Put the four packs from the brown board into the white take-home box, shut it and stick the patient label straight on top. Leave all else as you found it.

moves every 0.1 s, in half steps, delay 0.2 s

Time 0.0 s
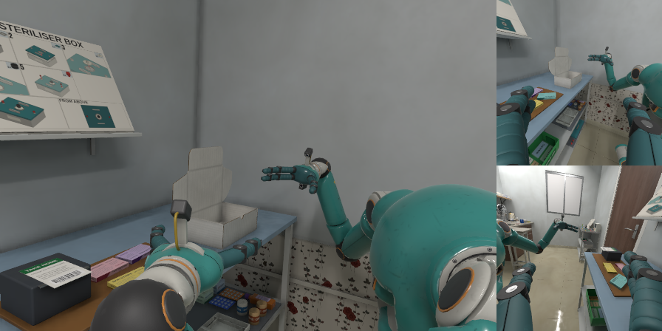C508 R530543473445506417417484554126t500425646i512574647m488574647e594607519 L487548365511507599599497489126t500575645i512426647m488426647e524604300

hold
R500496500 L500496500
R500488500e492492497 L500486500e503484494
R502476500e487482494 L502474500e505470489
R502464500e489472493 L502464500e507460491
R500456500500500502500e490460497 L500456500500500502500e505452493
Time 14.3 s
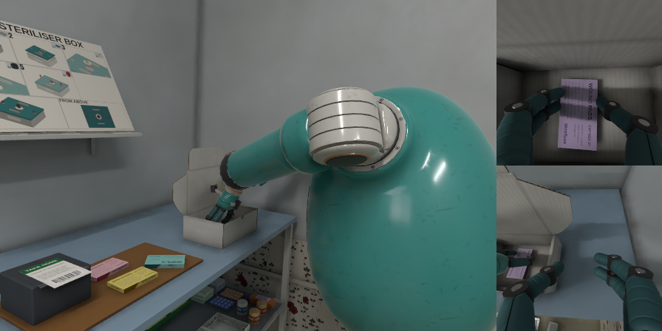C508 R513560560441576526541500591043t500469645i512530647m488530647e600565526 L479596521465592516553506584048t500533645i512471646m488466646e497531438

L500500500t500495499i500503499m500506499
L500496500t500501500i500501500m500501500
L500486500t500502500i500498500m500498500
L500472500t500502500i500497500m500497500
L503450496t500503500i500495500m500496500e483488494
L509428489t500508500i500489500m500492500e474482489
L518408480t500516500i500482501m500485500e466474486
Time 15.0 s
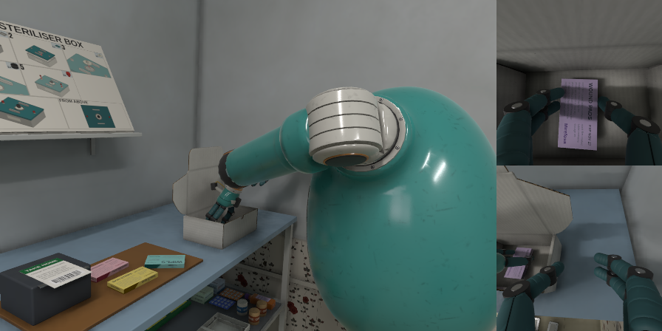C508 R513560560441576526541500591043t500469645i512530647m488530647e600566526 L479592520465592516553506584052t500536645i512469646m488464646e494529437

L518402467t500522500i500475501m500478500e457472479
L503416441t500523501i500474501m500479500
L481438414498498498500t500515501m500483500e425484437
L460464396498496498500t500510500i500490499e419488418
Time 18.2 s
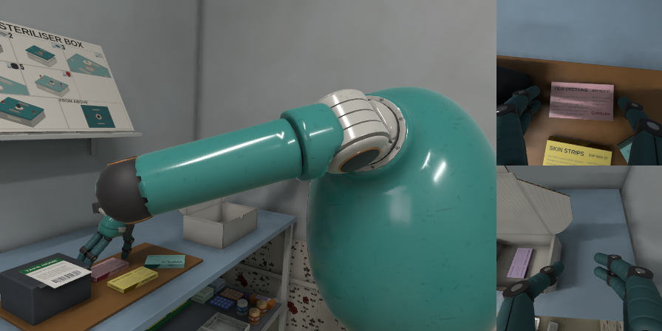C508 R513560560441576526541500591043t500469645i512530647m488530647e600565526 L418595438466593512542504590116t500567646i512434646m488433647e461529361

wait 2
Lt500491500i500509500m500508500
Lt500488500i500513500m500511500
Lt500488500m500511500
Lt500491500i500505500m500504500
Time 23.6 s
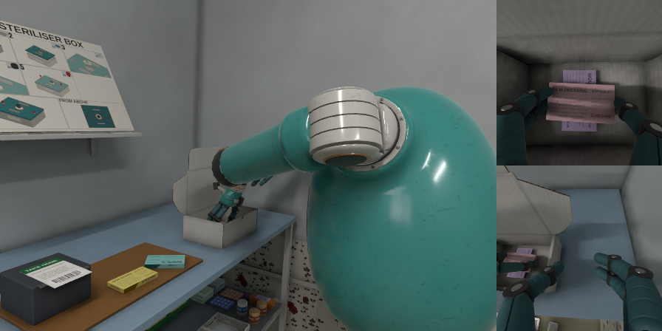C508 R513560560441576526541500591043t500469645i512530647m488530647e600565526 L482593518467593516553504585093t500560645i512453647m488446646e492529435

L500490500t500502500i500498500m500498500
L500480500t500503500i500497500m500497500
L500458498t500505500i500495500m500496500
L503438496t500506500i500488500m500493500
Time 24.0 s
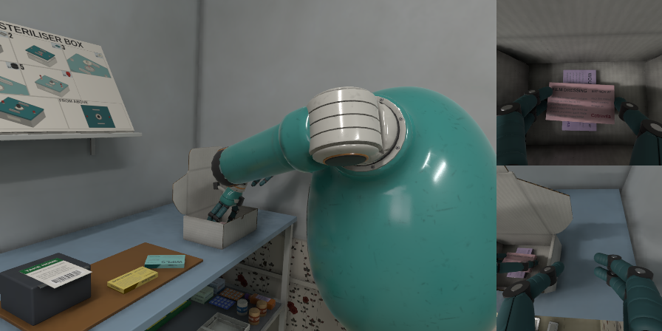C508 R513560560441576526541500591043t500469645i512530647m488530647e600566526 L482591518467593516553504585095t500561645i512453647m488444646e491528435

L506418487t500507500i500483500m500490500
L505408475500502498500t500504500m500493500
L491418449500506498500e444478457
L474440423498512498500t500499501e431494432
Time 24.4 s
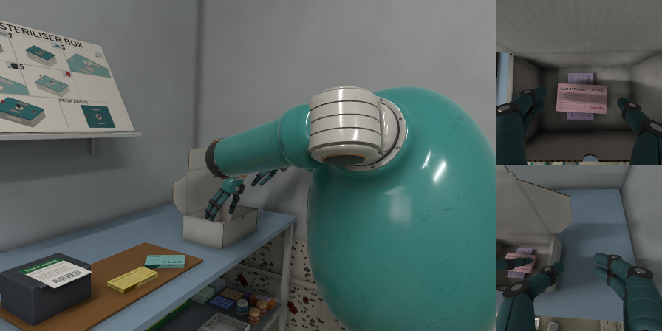C508 R513560560441576526541500591043t500469645i512530647m488530647e600565526 L483577516467593516553504585114t500568645i512439647m488436646e485521433

L459470402498516498500
L450486395498518498500
L448496392496518499500t500499500
L448498392496520499500
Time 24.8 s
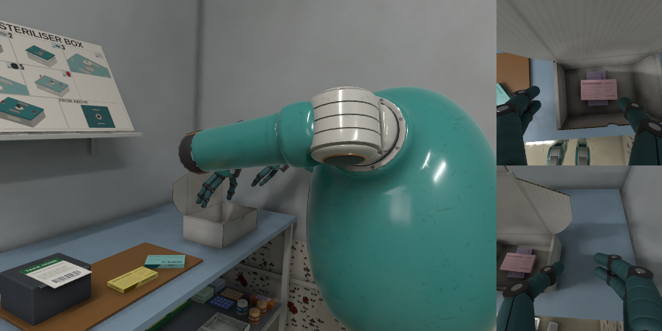C508 R513560560441576526540500591043t500469645i512530647m488530647e600566526 L475565496470593520562504578117t500568646i512434647m488434646e469521414

L448504392496528499500
L448510394496534497500e465506371
L451518401496542497500
L454522411496548497500
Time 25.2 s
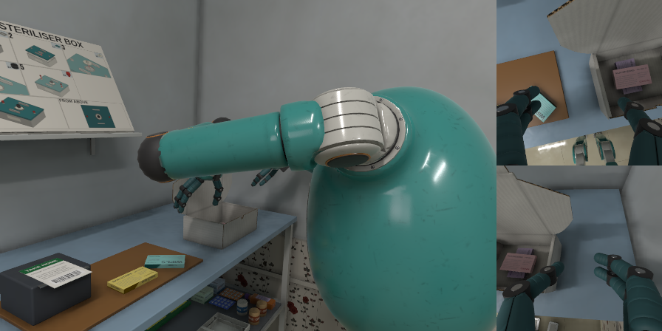C508 R513560560441576526540500591043t500469645i512530647m488530647e600566526 L464566474475594523577504564116t500567645i512434647m488434646e459521388

L458524423496550497500
L463528432496550497500
L469526444496544499500
L474520455498536498500
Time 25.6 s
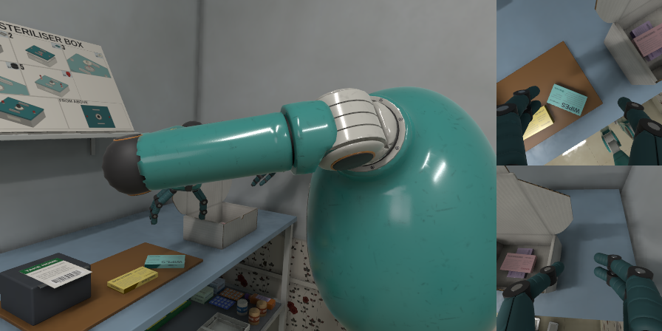C508 R513560560441576526540500591043t500469645i512530647m488530647e600566526 L455571456487595528595504532116t500567645i512434647m488434646e458520365

L484512472498522498500
L492506487498510500500
hold
hold
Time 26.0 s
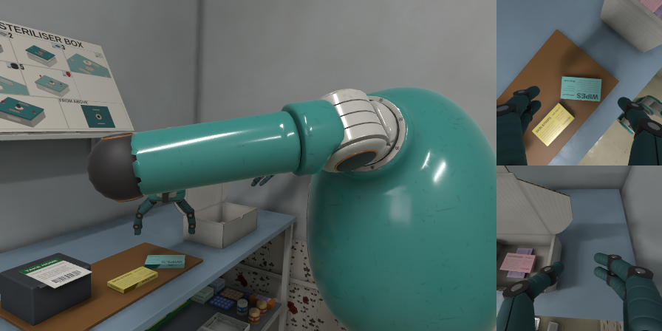C508 R513560560441576526541500591043t500469645i512530647m488530647e600566526 L452574450493596529599503514116t500567645i512434647m488434646e458519358

hold
L501520504
L501540508
L502560512500502500500
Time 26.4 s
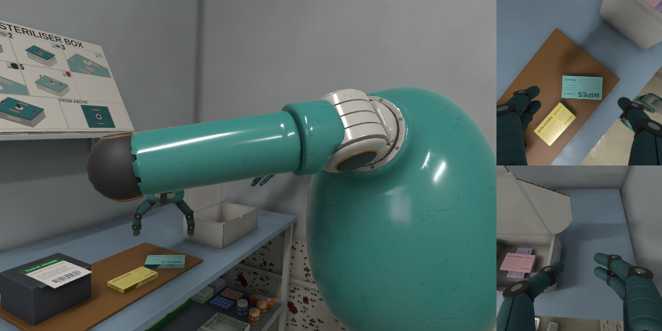C508 R513560560441576526541500591043t500469645i512530647m488530647e600566526 L452577450493596528599504514116t500567645i512434647m488434646e459520359

L500566512
L499564510500502500500
L499554508
L501540504
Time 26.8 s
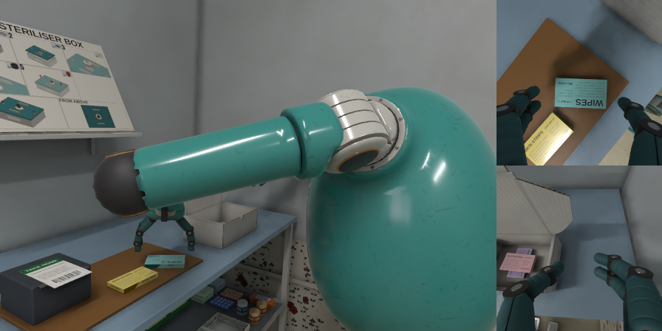C508 R513560560441576526541500591043t500469645i512530647m488530647e600566526 L452589452493596528599503513116t500567645i512434647m488434646e460527361

L500528502
L498516500
hold
hold
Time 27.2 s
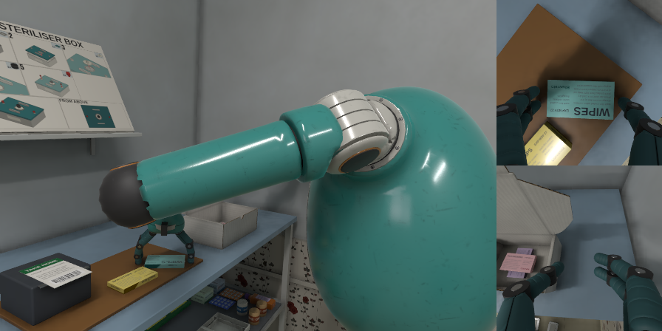C508 R513560560441576526541500591043t500469645i512530647m488530647e600566526 L452595453493596529599503512117t500568645i512434647m488434646e461530362

Lt500495500i500504500m500505500
Lt500487500i500512500m500513500
hold
Lt500487501i500509500m500506500
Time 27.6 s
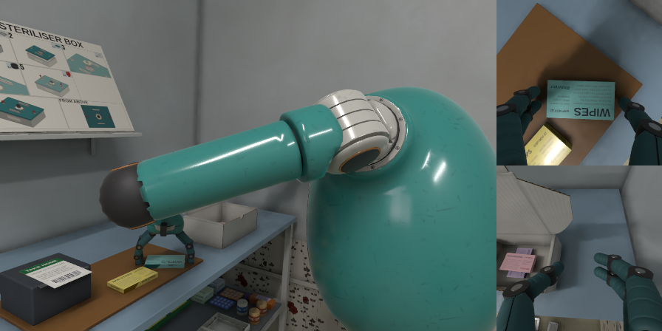C508 R513560560441576526541500591043t500469645i512530647m488530647e600566526 L452595453494596529599502512111t500567645i512438647m488439646e461530362

Lm500504501
Lt500499502m500504501
Lt500495502i500505501m500508501
Lt500490503i500508501m500510501
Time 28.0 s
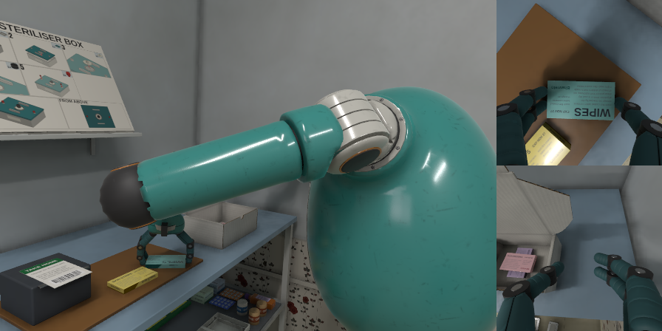C508 R513560560441576526541500591043t500469645i512530647m488530647e600566526 L452595453494596529599503512098t500560645i512446647m488445646e461530362

L500502498t500489502
L500486498t500486501i500509500m500511500
L500466500
L501436508500494502500t500487500m500512500
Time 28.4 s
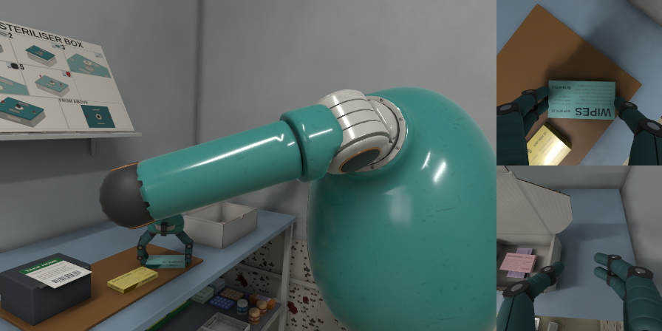C508 R513561560441577526541500591043t500469645i512530647m488530647e600566526 L452594453494596529599503512094t500559646i512449647m488447647e461530362

L508418513500486500500t500490500i500502500
L518414528502472500500t500492500i500501500m500512500
L526422545502460502500t500495500i500499499m500510500
L534440560502454502500t500496500i500497499m500508500
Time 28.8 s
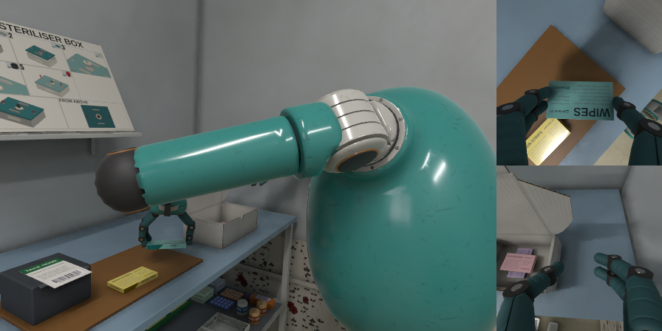C508 R513560560441576526541500591043t500469645i512530647m488530647e600566526 L453578456490595528597503524091t500557646i512453647m488446647e458523365

L539458568502452502500t500498500i500496499m500507500
L544472579502450502500i500496500
L548480589502452502500t500498500m500506500
L551490596502460502500t500498501
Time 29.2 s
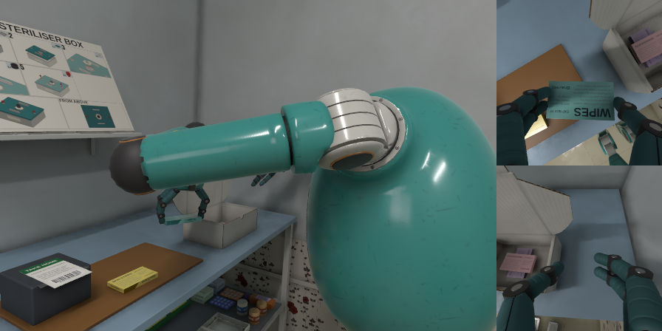C508 R513560560441576526541500591043t500469645i512530647m488530647e600566526 L463567473478595523580504560094t500559645i512450646m488447646e458522384

L551498600502468502500i500500501m500505500
L549504603502476502500t500498500
L547506603502480502500t500497500i500501500
L547508603502482502500t500495501i500502500e568498604
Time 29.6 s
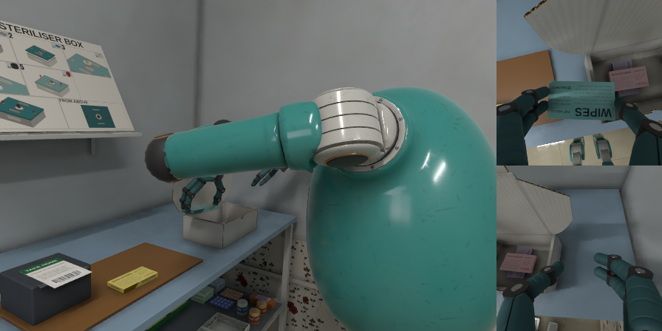C508 R513560560441576526541500591043t500469645i512530647m488530647e600566526 L472567492473594519566504575095t500560645i512449647m488447646e467521410

L547508599502484500500t500493502i500504500m500506501
L539506584502486500500t500493501i500503500
L530506565502490502500t500495501i500502500
L517504538502494502500t500495500m500508500
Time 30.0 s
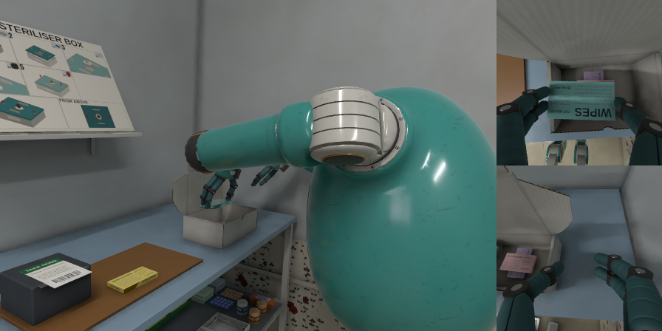C508 R513560560441576526541500591043t500469645i512530647m488530647e600565526 L483569514470594515555504584093t500559646i512451647m488446646e482519431

L506502515t500496500m500508500
L501500504i500499500
Lt500497500m500506500
Li500498500
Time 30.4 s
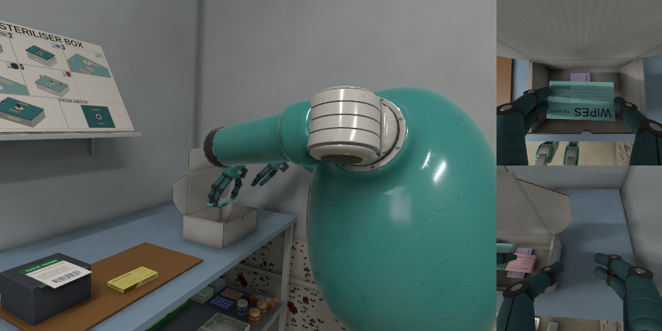C508 R513560560441576526541500591043t500469645i512530647m488530647e600566526 L484569517469594515553504585093t500559645i512451647m488447646e487518435

Lt500498501
L498504500m500505501
L494518501500500498500t500498501m500504501
L492536503497500494500
L491554505497500492500t500495500i500501500m500505500
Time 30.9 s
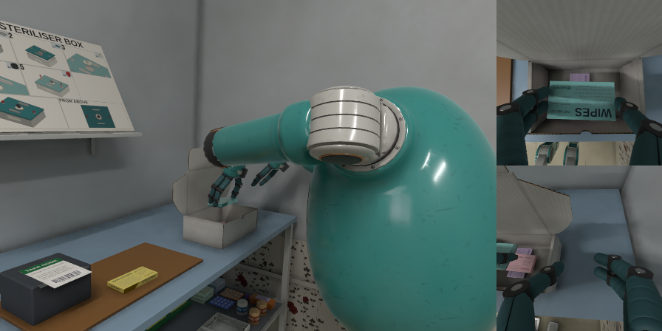C508 R513560560441576526541500591043t500469645i512530647m488530647e600566526 L484571517469594515553504584095t500561645i512450647m488447647e487518435

L489562505497500494500t500493501i500502500m500506500
L494560503t500492501i500503500m500507500
L498554500t500493501
L500544500t500495500
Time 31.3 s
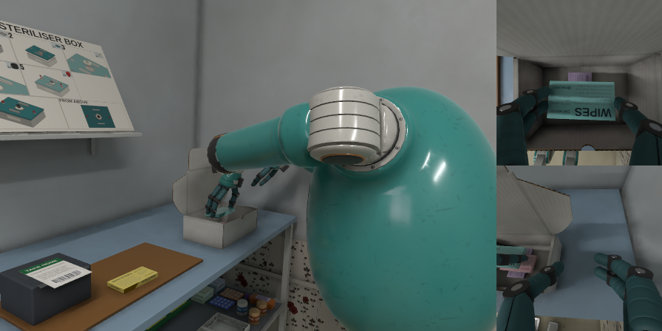C508 R513560560441576526541500591043t500469645i512530647m488530647e600566526 L482581518473596513554504584094t500559645i512450647m488447647e491523436

L500530500t500496500i500501500
L500516500t500497500i500499500m500507500
Li500498500m500506500
Lt500498500m500505500
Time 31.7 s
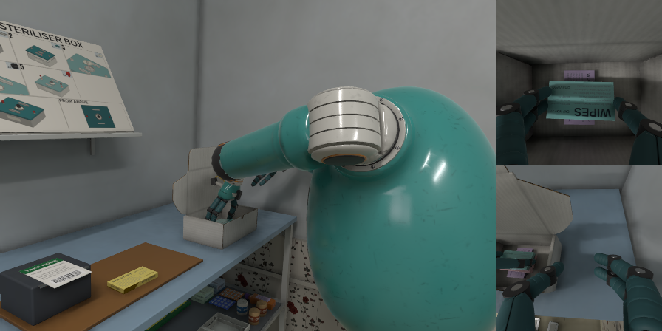C508 R513560560441576526541500591043t500469645i512530647m488530647e600566526 L482590518473595513554503584093t500559645i512452647m488447646e492526436

Li500498500
Lt500499500m500504500
Lt500499500i500499500m500502500
L500498500t500501500m500499500
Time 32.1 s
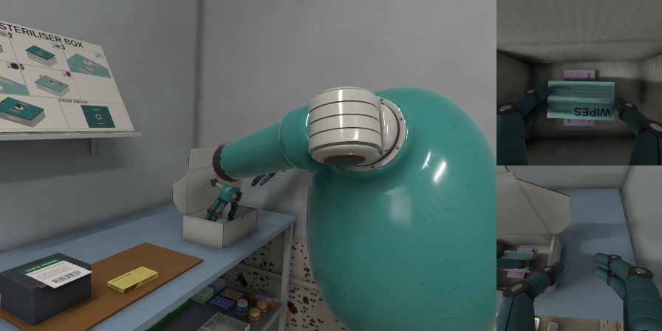C508 R513560560441576526541500591043t500469645i512530647m488530647e600566526 L482590518473595513554504584094t500560645i512452646m488446646e492526436

L500490500t500502500i500498500m500498500
L498480500t500503500i500496500m500497500
L500458498t500504500i500495500m500496500
L503436494t500509500i500484500m500489500e483478494
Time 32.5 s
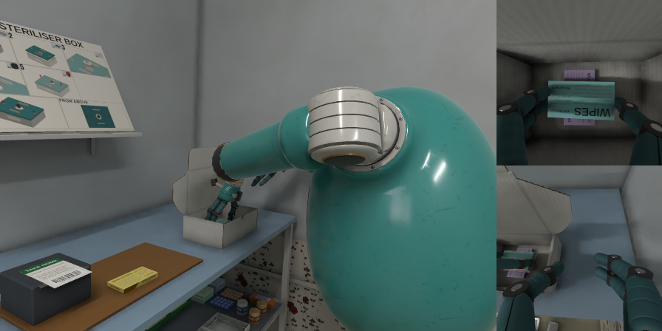C508 R513560560441576526541500591043t500469645i512530647m488530647e600566526 L482588518473595513554503584097t500561645i512450646m488444646e492525436

L506416481t500506500m500491500
L503412463t500503500
L486434435
L466460410498498498500t500499501
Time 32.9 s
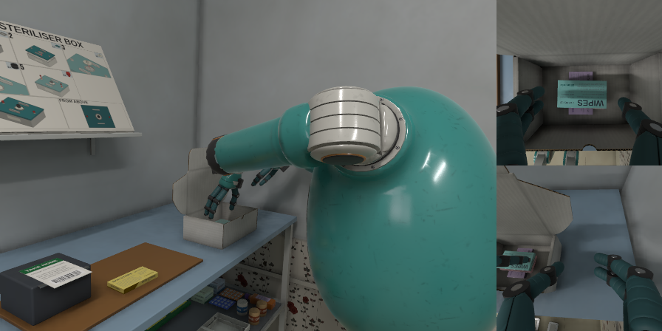C508 R513560560441576526541500591043t500469645i512530647m488530647e600565526 L483571514473595514554503584116t500568645i512435647m488435646e485520433

L452480395e428516408
L450490392
L448498390
L448498392
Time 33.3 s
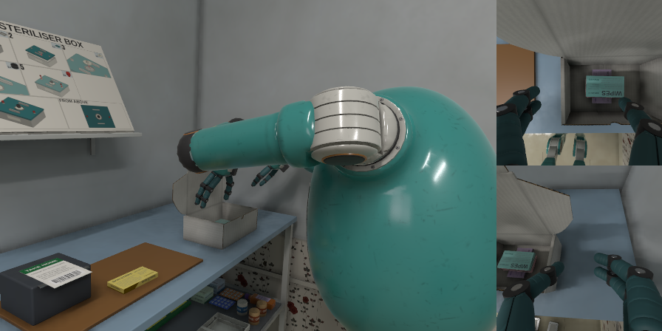C508 R513560560441576526540500591043t500469645i512530647m488530647e600566526 L474565493473595513553503585116t500568646i512434646m488434646e470521414

L448502392
L450508392
L450514392e479512386
L452518391
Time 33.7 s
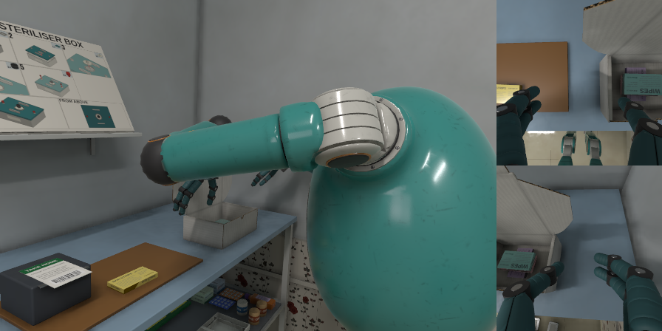C508 R513560560441576526540500591043t500469645i512530647m488530647e600566526 L462565470473595513553503585116t500568646i512434646m488434646e460523391

L452520393
L452522393
L450522393
L453522397
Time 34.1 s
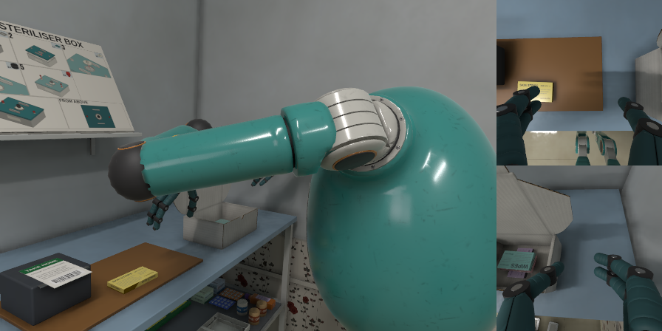C508 R513560560441576526540500591043t500469645i512530647m488530647e600565526 L452569447473595513553503585116t500568646i512434646m488434646e459523366

L461518414
L469514433
L481508460
L492504483
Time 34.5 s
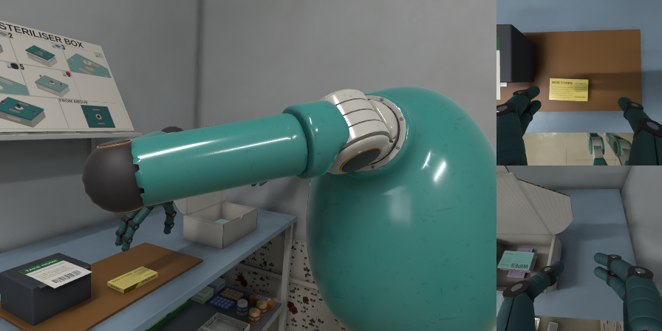C508 R513560560441576526540500591043t500469645i512530647m488530647e600565526 L443573428473596513553503585116t500568646i512434646m488434646e462520346

hold
L500500500500500500500
hold
L500500500
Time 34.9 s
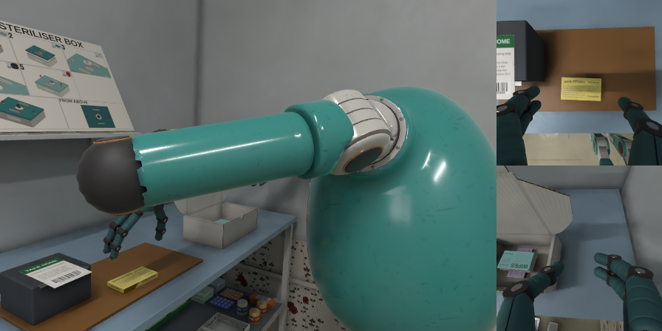C508 R513560560441576526541500591043t500469645i512530647m488530647e600565526 L442574426474596513553503585116t500568646i512434646m488434646e463520344

L498504500
L496520502
L495538505
L493556507500498500500
L493566509
L493564507
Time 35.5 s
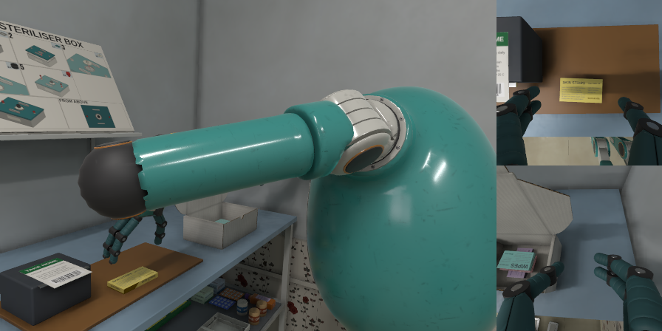C508 R513560560441576526541500591043t500469645i512530647m488530647e600565526 L441581427474596513553503585116t500568646i512434646m488434646e463524345

L495554505
L496542502
L498530500
L500514500
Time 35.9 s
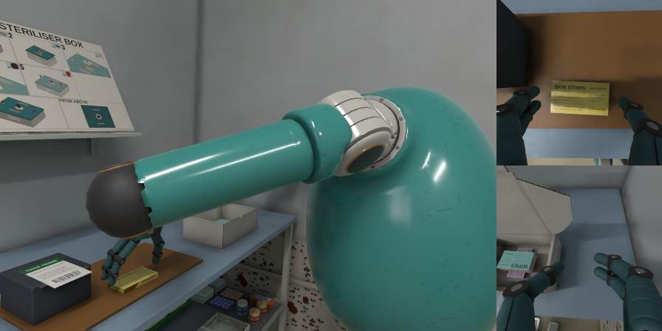C508 R513560560441576526541500591043t500469645i512530647m488530647e600565526 L440593428474596513552503585116t500568646i512434646m488434646e464530347

L502504500
hold
hold
Lt500492499i500509500m500509500
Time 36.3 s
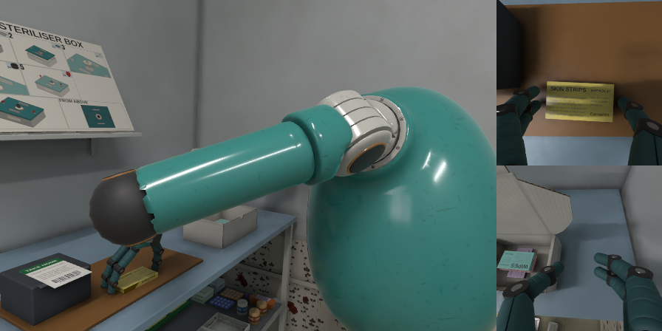C508 R513560560441576526541500591043t500469645i512530647m488530647e600565526 L440595428474596513552503585116t500567646i512434646m488434646e465530347

Lt500488500i500512500m500513500
L500502500t500488500i500512500
Lt500490500i500505500m500506500
Lt500501501
Lt500497502i500504501m500505501
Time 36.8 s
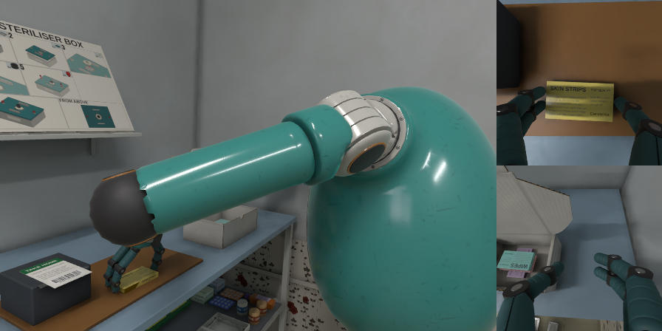C508 R513560560441576526541500591043t500469645i512530647m488530647e600565526 L440595428474596513552502585097t500559645i512446646m488445646e465531347

Lt500493502i500508501m500509501
Lt500491502i500508501
L500492500t500487500i500510500m500512500
L500472502
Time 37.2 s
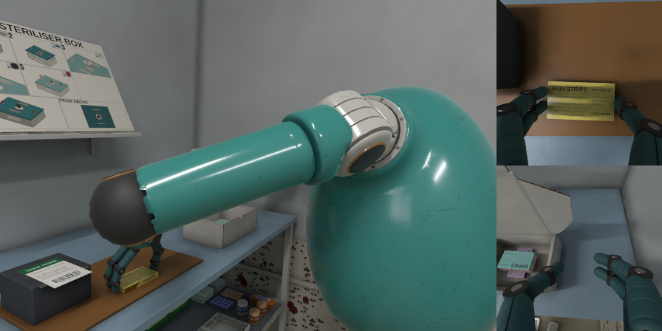C508 R513560560441576526541500591043t500469645i512530647m488530647e600565526 L440595428474596513552503585096t500559646i512447647m488446647e465530347

L501442506i500509500m500512500
L504416512i500502500m500512500
L516410532500500502500t500493501i500499500m500510501
L532424560t500495501i500498500m500509501
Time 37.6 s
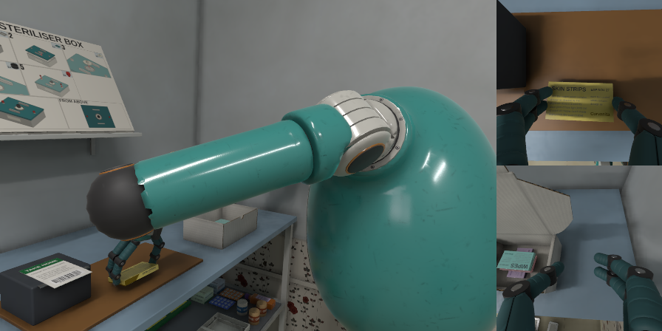C508 R513560560441576526541500591043t500469645i512530647m488530647e600565526 L440584429473596513552503585091t500557646i512453647m488446646e463525347

L545446585t500497501i500497500m500507501
L551464600502502502500t500498500i500496500m500507500
L554476606t500499500m500506500
L554480606500500502500t500499500m500505500
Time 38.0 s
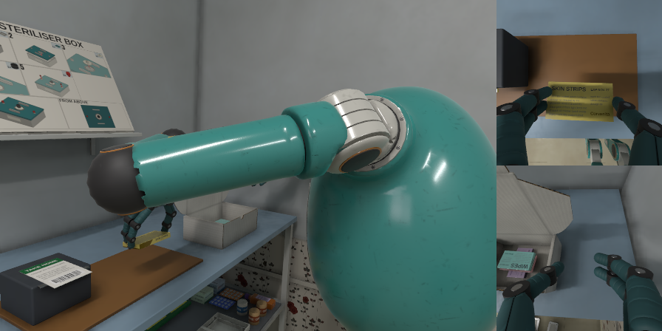C508 R513560560441576526541500591043t500469645i512530647m488530647e600565526 L447572443472595513553503585092t500558646i512451647m488445647e459524364

L554482608500500502500i500499500
L554486608t500497500i500502500
L554490608502500502500t500495501i500503500m500506501
L554496608t500494501i500504500m500507501e532500611
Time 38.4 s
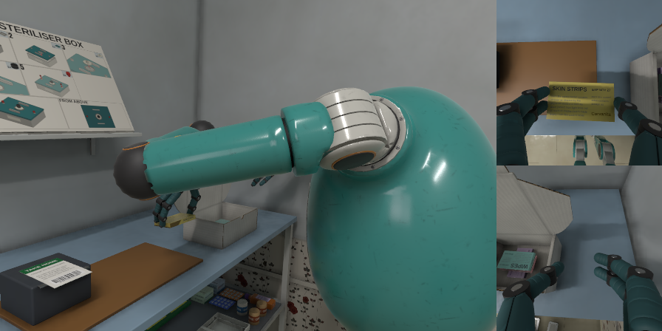C508 R513560560441576526541500591043t500469645i512530647m488530647e600565526 L459567466471595514553504585095t500560646i512449647m488446646e460524389

L552500608e542500610
L552506608t500493500i500503500m500509500e550496607
L550506610502502502500
L550510610
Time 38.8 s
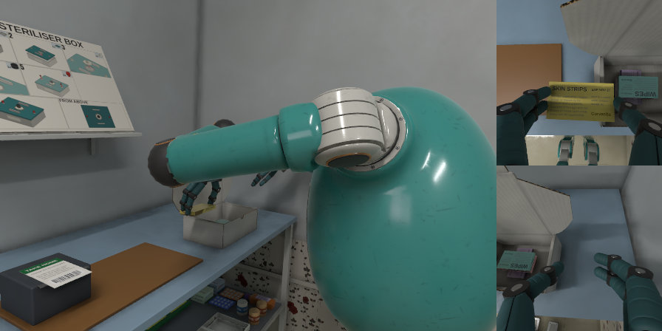C508 R513560560441576526541500591043t500469645i512530647m488530647e600566526 L472567492471594514553504585092t500559646i512452647m488446647e469523413

L545508599502500502500t500495501i500499500m500507500
L539508582502500502500t500496501
L525506555t500497501i500498500m500506500
L511502527
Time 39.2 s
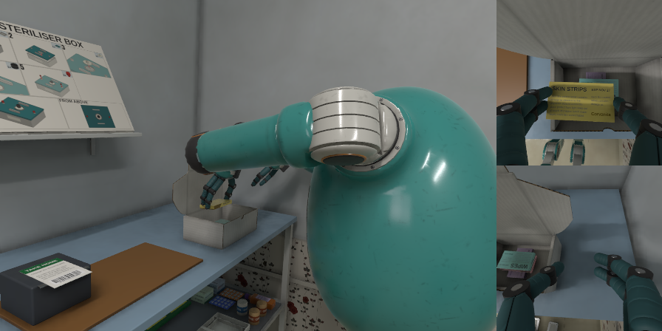C508 R513560560441576526541500591043t500469645i512530647m488530647e600566526 L483569514470594514553504585092t500559645i512452647m488446646e484519432

L503500510t500497500i500498500m500505500
Lt500497500
Lt500498500
Lm500504501
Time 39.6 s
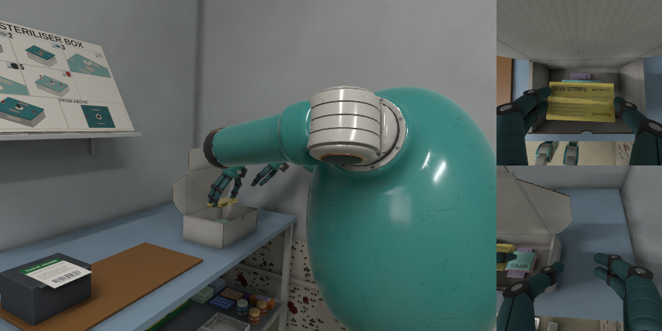C508 R513560560441576526541500591043t500469645i512530647m488530647e600566526 L484569517470594515553504585094t500559645i512451647m488447646e487518435

hold
L496508501
L492522503498500496500t500497501
L489538505497500494500t500495501i500501500m500506500
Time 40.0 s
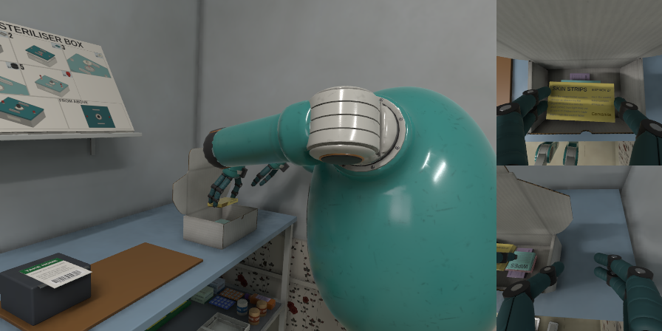C508 R513560560441576526541500591043t500469645i512530647m488530647e600566526 L484570517470594515553503585094t500560645i512451647m488446647e487519435

L489550505497500494500i500502500
L492554503498500496500t500494501
L498550502i500502500m500506500
L498542500t500495500
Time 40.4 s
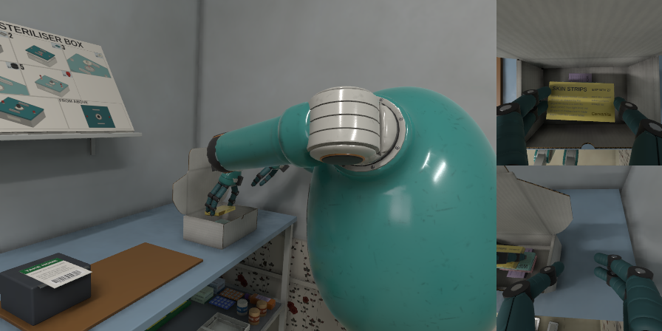C508 R513560560441576526541500591043t500469645i512530647m488530647e600566526 L482580518473596513553504585093t500559645i512451647m488447646e490522436

L500532500t500496500
L500520500t500497500i500499500
L500510500m500506500
Lt500498500m500505500
